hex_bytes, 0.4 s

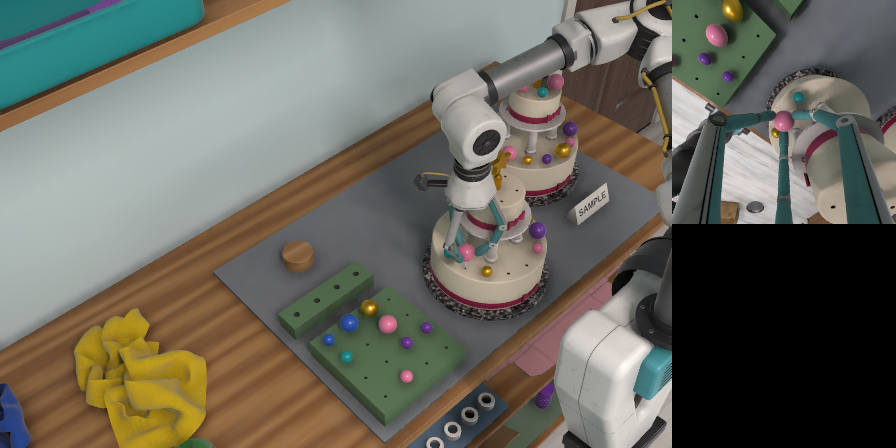R 193 1003 920, 4 100 5, 62 -6 79, 28, tips 0 -21 199, 18 10 199, -17 10 199. Camera 1158, -3 71 70, 100 4 0

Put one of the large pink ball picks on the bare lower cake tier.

8007F9813800800800ECD800800800800800800800800800
